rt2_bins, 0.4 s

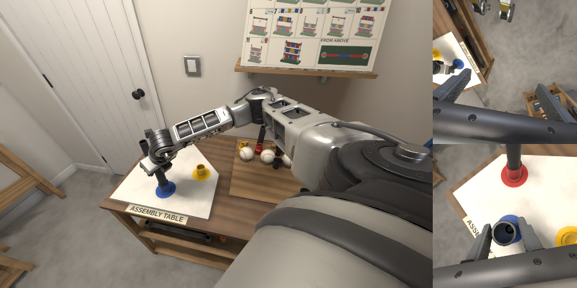R 522 -139 157, 49 9 -87, 17 -99 0, 44. L 292 177 570, 0 0 -100, 0 100 0, 110. Base. Head -43 40. Camera 102 -58 586, 56 -52 -64, -68 -73 0

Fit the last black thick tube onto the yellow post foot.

0 126 127 135 128 128 128 131 128 128 128 128 128 128 0 128 128 128 128 128
